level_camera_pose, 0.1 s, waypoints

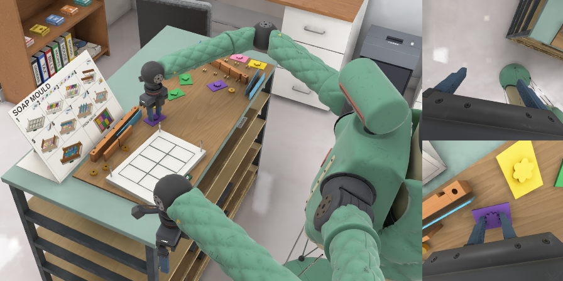R -165 1262 1484, 0 100 0, 64 0 76, 31. L -43 1026 700, 0 100 0, 32 0 95, 110. Base. Camera 1289, 3 68 73, 100 -5 0
R459816621500600500564500576031 L489756425500600500532500595110 B500500500

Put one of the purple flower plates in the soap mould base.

R460802619500600500564500577021 B500501500
